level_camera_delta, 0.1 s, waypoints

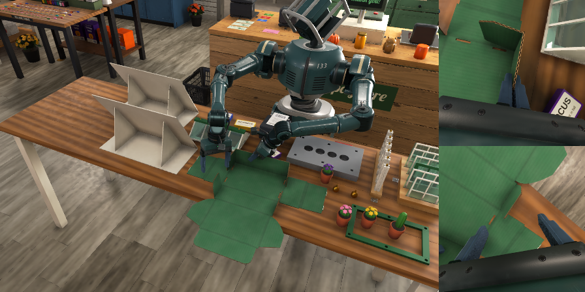R -19 861 968, -5 99 -14, -91 -10 -41, 90. L 135 908 1075, -51 83 21, 39 1 92, 3. Base. Camera 960, 0 62 79, 100 0 0

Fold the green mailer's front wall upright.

R501500500503460505500 L510500518501501499497 B500500500
